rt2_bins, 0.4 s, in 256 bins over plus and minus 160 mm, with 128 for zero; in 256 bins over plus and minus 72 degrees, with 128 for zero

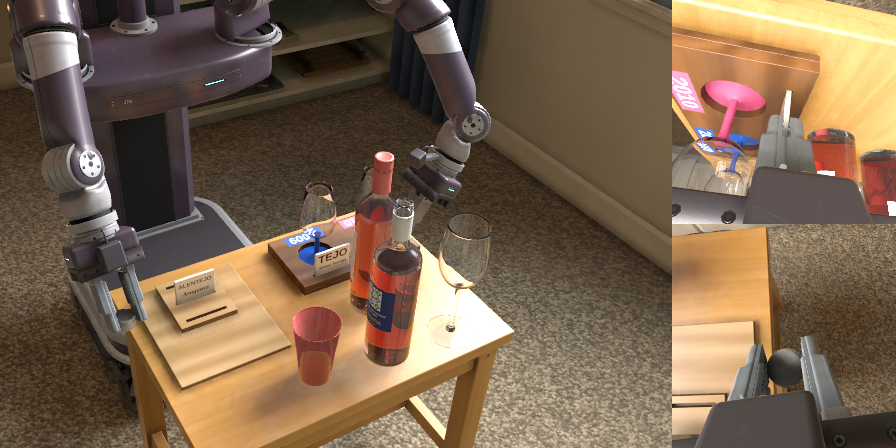R 534 -258 623, 50 4 -86, 9 -100 0, 30. L 484 284 556, -2 -52 -85, 100 -3 -1, 4. Base. Camera 1357 -473 1416, -66 46 -60, 54 84 5

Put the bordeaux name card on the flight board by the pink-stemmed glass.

0 128 128 128 128 128 128 187 129 125 126 135 127 128 244 128 128 128
